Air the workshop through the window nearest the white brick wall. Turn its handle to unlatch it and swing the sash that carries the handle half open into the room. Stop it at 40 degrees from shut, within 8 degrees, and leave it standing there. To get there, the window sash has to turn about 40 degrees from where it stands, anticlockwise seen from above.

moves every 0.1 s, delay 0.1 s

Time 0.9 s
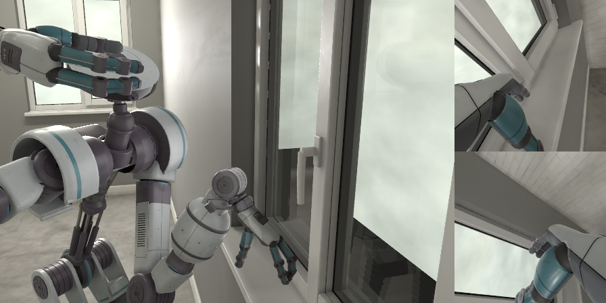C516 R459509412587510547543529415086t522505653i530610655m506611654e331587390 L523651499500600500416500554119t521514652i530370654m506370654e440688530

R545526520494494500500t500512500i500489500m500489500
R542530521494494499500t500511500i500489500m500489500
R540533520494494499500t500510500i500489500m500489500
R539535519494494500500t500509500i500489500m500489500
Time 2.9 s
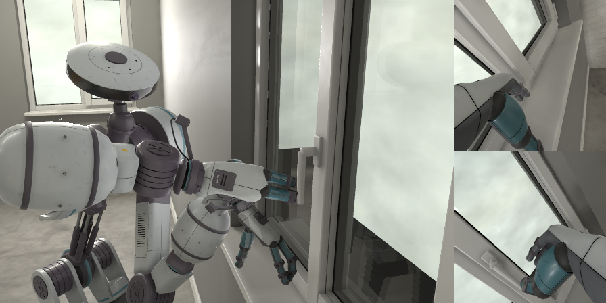C516 R524572451565534568572501431038t521529653i530587655m506587654e365540387 L523651499500600500416500554119t521514652i530370654m506370654e440688530

R506504507e511510495
Re504504498
hold
R499500500
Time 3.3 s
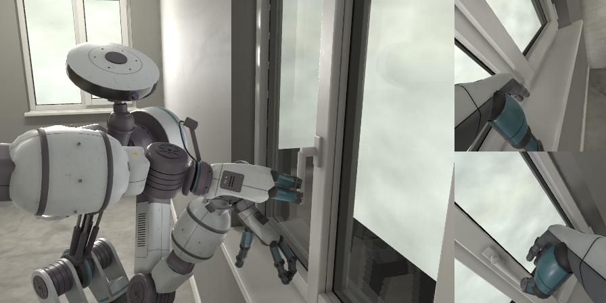C516 R526573453564535568573500432038t521529653i530587655m506587654e370544384 L523651499500600500416500554119t521514652i530370654m506370654e440687529

hold
hold
R504503505t500503500i500497500m500497500
R508505510t500505500m500499500
R513508515t500501500i500499500e523506496
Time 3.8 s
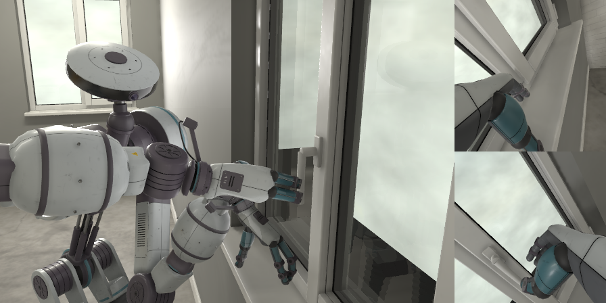C516 R526574454564534568573500432037t521529653i530587655m506586654e371544384 L523651499500600500416500554119t521514652i530370654m506370654e440688530

R516508518t500502500i500498500m500499500e528513494
R517510520t501509498i500494498m500496499e532517494
R516509520t500502500i500498500m500497500e532518495
R514508517t500502501i500497501m500496501e527511497
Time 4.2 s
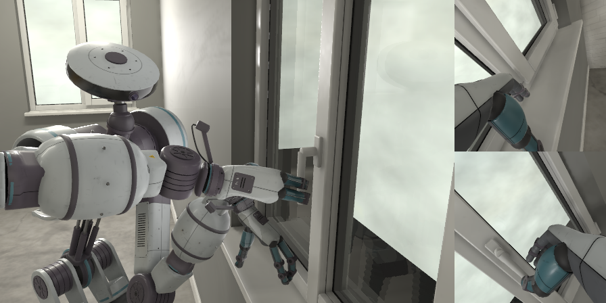C516 R533578462564535568573500432025t522536652i530581654m506583654e385550382 L523651499500600500416500554119t521514652i530370654m506370654e440688529

R512506514t499500501i500499501m500497501
R509505510t499503500i500495500m500495500
R506505507t500504500i500494500m500494500
R503502503t500504500m500495500
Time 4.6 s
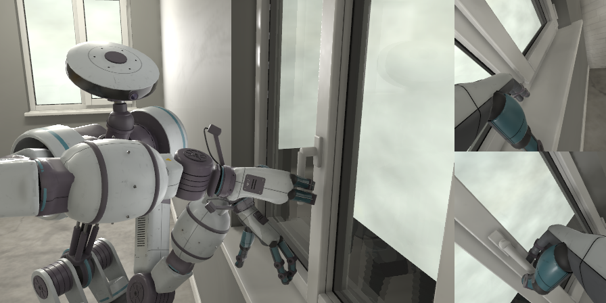C516 R537580467564535568573500432022t521537653i530579655m506580655e392551382 L523651499500600500416500554119t521514652i530370654m506370654e440687530

R501500501t500504500i500494500m500500499
Rt500504500i500494500m500501499
Rt500504500i500499499
Rt500504500
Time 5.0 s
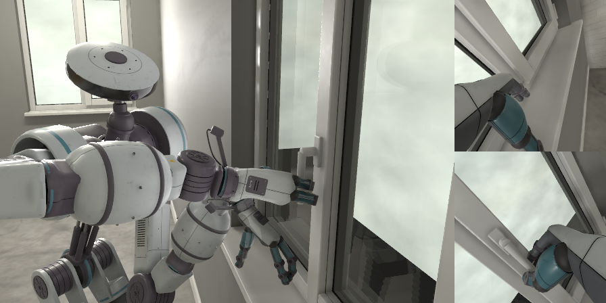C516 R538580467564535568573500432014t522542653i530574655m506578654e393551382 L523651499500600500416500554119t521514652i530370654m506370654e440687530

Rt500504500i500500499
Rt500502500
Rt501508497i500494498m500497499
Rt501517494i500488496m500494498
Rt502523491i499484494m500491497
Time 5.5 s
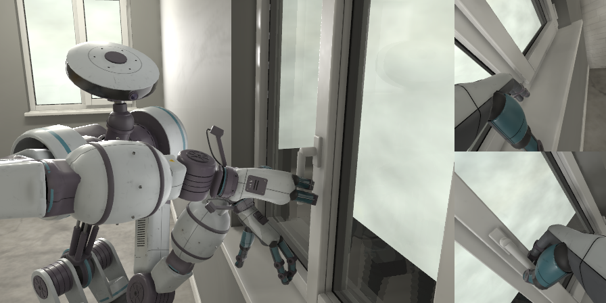C516 R538580468564535568573500432010t522546653i530573654m506578654e393551382 L523651499500600500416500554119t521514652i530370654m506370654e440687530

Rt503525490i499484494m500491497
hold
Ri500484494
hold
R499499496499501499500
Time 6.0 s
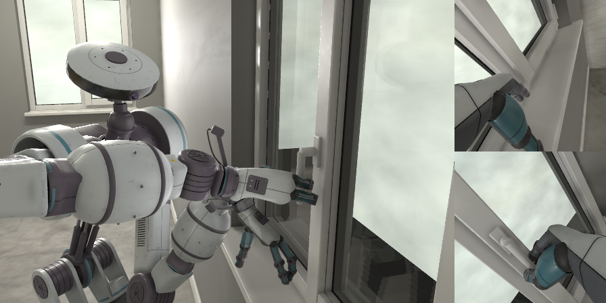C516 R539580468564535568573500432006t522547652i529571654m505577654e394551382 L523651499500600500416500554119t521514652i530370654m506370654e440687530

R499499493497501499500
R500498490493500498500
R501497486488500497500
R502495480485501496500
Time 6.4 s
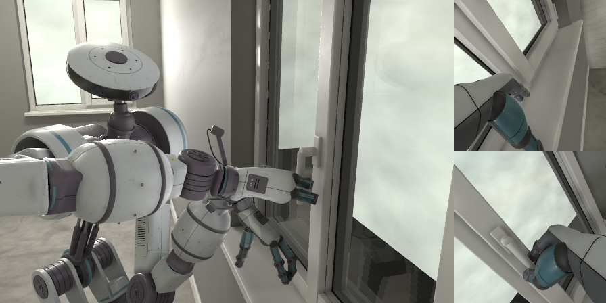C516 R539581468564538566573494432006t523546653i530570653m506575654e394549382 L523651499500600500416500554119t521514652i530370654m506370654e440687530

R503494476483501495500
R503492472482501495500
R503491469482502495500t500532488
R504489467482502495500t498537487
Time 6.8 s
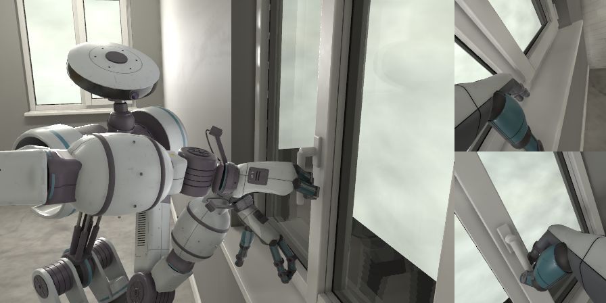C516 R540579465566550556573473437013t528534656i530565652m506569651e393545383 L523651500500600499416501554119t521514652i530370654m506370654e440687530

R503487467482502495500t497540486
R503484468482501495500i500493497
R503482470482501495500
R502480472481501495500
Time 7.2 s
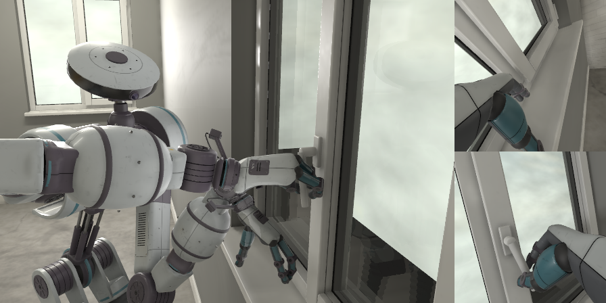C516 R541577458570558541570454446015t528530656i530562651m506569651e391541385 L523651500500600500416500554119t521514652i530370654m506370654e440687530

R502478474481501494500
R501476476482501494500
R501474478482501495500
R501473480481501495500
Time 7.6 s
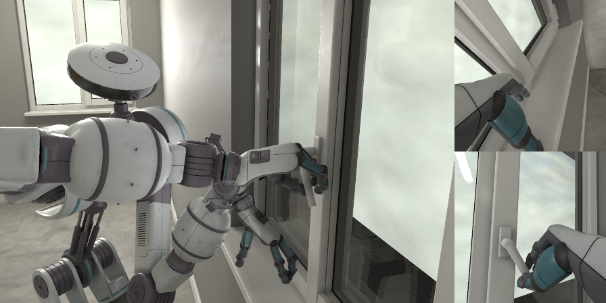C516 R542573453574563525567437460016t528529656i530562651m506569651e390536386 L523651499500600500416500554119t521514652i530370654m506370654e440687530

R500472483481501494500
R499471485482500494500
R499470488482500495500
R498469490481501495500
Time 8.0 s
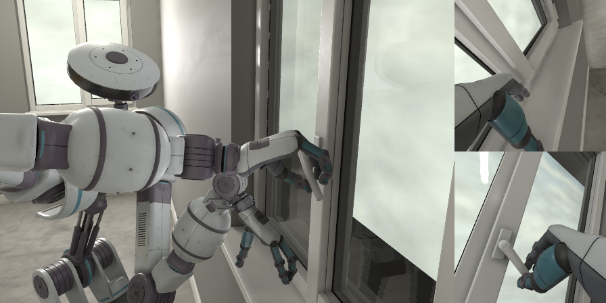C516 R543568449577563511563426477016t528529656i530561650m506569651e389533388 L523651499500600500416500554119t521514652i530370654m506370654e440687530

R497469493481501494500
R497469496481500494500
R496469498482500495500
R494463499484500495500
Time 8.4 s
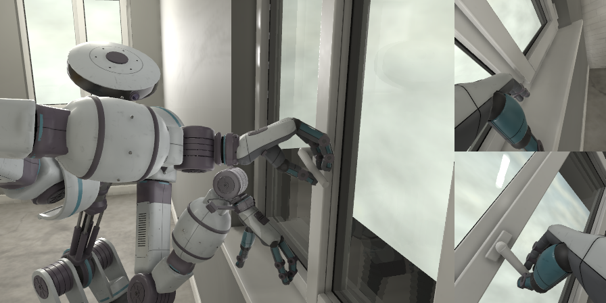C516 R544561447581559494559419497015t528529656i530561650m506569651e389527390 L523651499500600500416500554119t521514652i530370654m506370654e440687530

R494466501488500496500
R494474501492500497500
R495481501
hold
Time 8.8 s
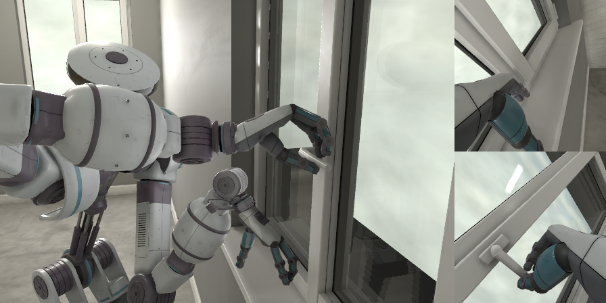C516 R542555447583554485556418511014t526529656i530558649m506569651e387523393 L523651498500600500416500554119t521514652i530370654m506370654e440687530

R508503502t504530489m500499500
Ri499494498
R504505498t501495502i500509504m500505503
Rt502498502i500505503m500502503
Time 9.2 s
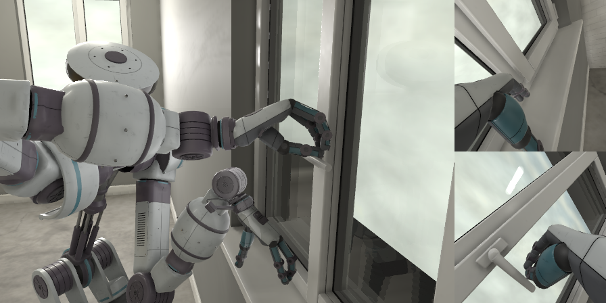C516 R544553447583553484555417512000t519553651i530563651m506568651e387522393 L523651499500600500416500554119t521514652i530370654m506370654e440687530

Rt502499503i500503503m500500503
R498499502t501491502i500505501m500501501
R495499501t501489500i500508500m500506500
R489498500t501484500i500511500m500509500
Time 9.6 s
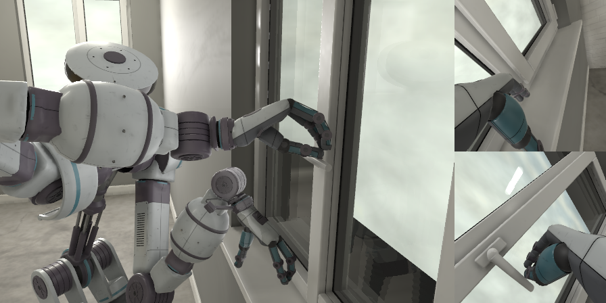C516 R542552447584552484554417512001t521549653i530570655m506571655e386522393 L522651499500600500416500554119t521514652i530370654m506370654e440687530

R484499500t501479500i500511500m500511500
R483501501t501477500i500511500m500510500
R487503503t500491500i500507500m500507500
R493506504t500499500
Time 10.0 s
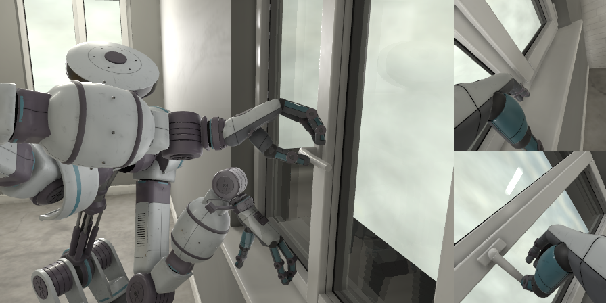C516 R536552448584553484554417512037t522527652i530584654m506584654e381524392 L522651499500600500416500554119t521514652i530370654m506370654e440687530

R499509503t500504501
R504510502
R507508500
R509507500
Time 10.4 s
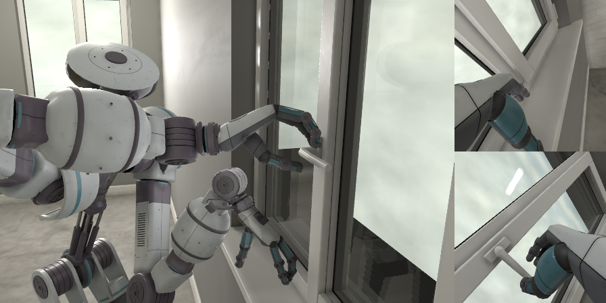C516 R536556449584553484555417512037t522529653i530586654m506586655e382525392 L523651499500600500416500554119t521514652i530370654m506370654e440687530

R510506499e510498501
R511507498t499502500i500499500m500498500
R512507498t499506500i500495500m500495500
R511507498m500495500
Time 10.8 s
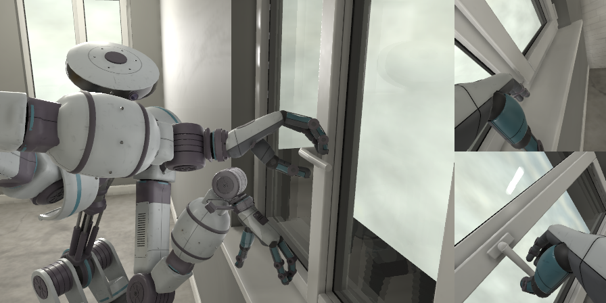C516 R540559448584553484555417512035t522530653i530586654m506586655e386525392 L523651499500600500416500554119t521514652i530370654m506370654e440688530

R508505498t500505500i500495500m500495500
R506503499t500505500i500495500m500495500
R503501500t500505500i500495500m500495500
R501500500t500505500i500495500m500495500
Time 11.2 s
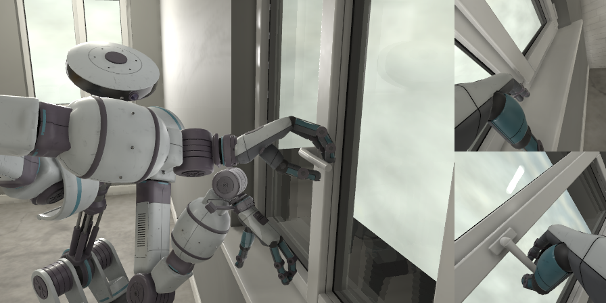C516 R544561447584553484555417512021t521538653i530579655m506578655e391526391 L523651499500600500416500554119t521514652i530370654m506370654e440687530

Rt500505500i500495500m500499500
Rt500505500i500495500
Rt500505500i500495500
Rt500505500i500495500
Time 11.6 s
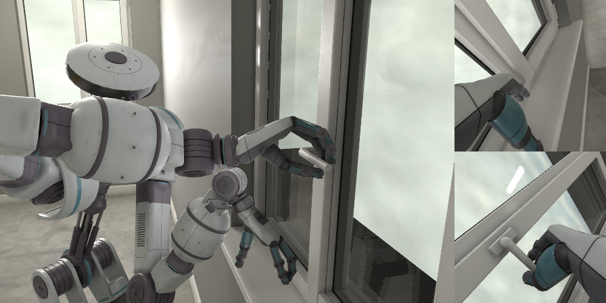C516 R544561447584553484555417512011t522544654i530573655m506577655e391526391 L523651499500600500416500554119t521514652i530370654m506370654e440687530

Rt500505500i500499500
Rt500501499i500498499m500498499
R499500499t501510496i500492497m500495498
R495500498500499500500t502520492i499485494m500492496
